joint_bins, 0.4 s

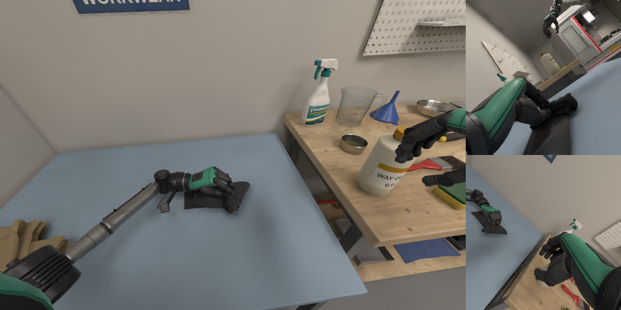R joints 67 96 -40 137 98 -51 12, 411 -213 1112, 21 15 -97, 79 55 26, 30, tips 15 24 124, 21 69 125, 4 69 125, -13 70 122, -28 72 109. L joints 26 38 -26 75 134 -65 -99, 504 137 841, 19 -75 -63, -16 61 -78, 4, tips 15 -33 125, 21 -52 126, 4 -52 127, -13 -48 121, -28 -49 110. Torso joints 253. Base. Head 14 33. Camera 137 22 1316, 75 20 -63, 24 -97 -3

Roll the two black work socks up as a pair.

128 128 128 128 128 128 128 80 128 128 128 128 128 128 128 128 128 128 128 128 128 128 128 126 123 132 120 134 121 120 0 128 128 128 128 128 128 128 128 128 128 128 128 128 128 128 128 128 128 128 128 128
